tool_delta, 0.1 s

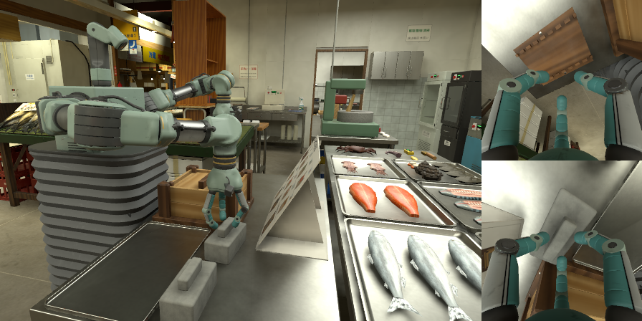R -39 342 718, 0 100 -1, -94 0 34, 44, tips 0 -30 146, 26 15 147, -26 15 146. L -72 207 1268, 0 100 0, -24 0 -97, 45, tips 0 30 147, 26 -15 147, -26 -15 146. Base. Camera 427, 0 24 97, 100 -1 0

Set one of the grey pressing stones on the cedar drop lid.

R500499510500500500484t500511500i490494500m510494500 L500500500500500500501t500500500i500500500m500500500 B500500500
